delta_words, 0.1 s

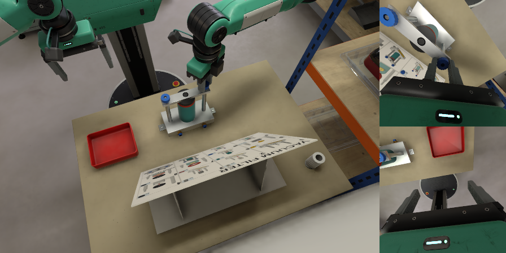R -282 470 412, 0 100 0, -94 0 -34, 110. L 29 566 430, 0 100 -1, 60 1 80, 25. Base. Camera 745, -3 89 45, 100 3 0

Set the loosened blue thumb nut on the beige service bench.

R down 1 L up 1 ccw 30 close 25 B500500500
